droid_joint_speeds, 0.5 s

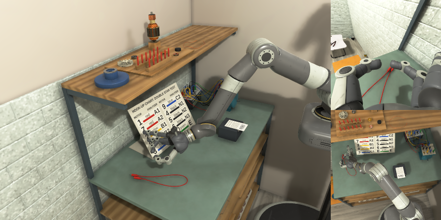R joints -30 55 1 99 -8 -53 104, 711 475 164, 64 70 -32, 76 -63 15, 20, tips 0 -23 157, 30 125 157, 0 21 160, -30 124 158. Torso joints 848. Base. Camera 160 1200 910, 47 -73 -49, -86 -51 -6

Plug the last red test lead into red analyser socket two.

[-0.89, 0.12, -0.78, -0.11, 0.95, 0.57, -1.39, 0.87, 0.000, 0.000, 0.000, 0.000, 0.000, 0.000, 0.000, 0.000, 0.000, 0.000, 0.000, 0.000, 0.003, 0.000, 0.000, 0.000]
